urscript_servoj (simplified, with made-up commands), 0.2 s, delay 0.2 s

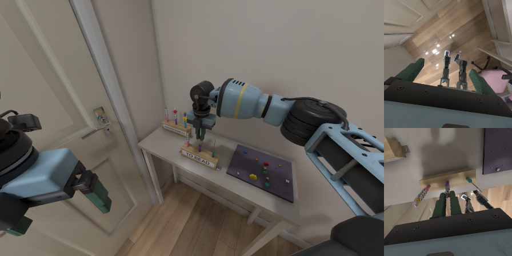R joints 118 25 -91 71 -88 91 -92, 612 -171 960, 0 0 -100, -68 -73 0, 11. L joints 154 44 -99 130 123 -87 83, 329 160 1097, 0 0 -100, 0 -100 0, 110. Torso joints 416. Base. Camera 193 -22 1338, 78 -20 -60, -25 -97 0
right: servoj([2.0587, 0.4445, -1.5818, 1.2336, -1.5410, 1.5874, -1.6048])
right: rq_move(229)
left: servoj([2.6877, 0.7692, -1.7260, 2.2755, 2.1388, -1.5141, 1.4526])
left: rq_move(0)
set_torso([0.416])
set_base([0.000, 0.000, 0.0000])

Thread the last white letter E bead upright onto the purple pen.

right: servoj([2.0428, 0.4457, -1.5872, 1.2361, -1.5505, 1.5704, -1.6037])
right: rq_move(237)
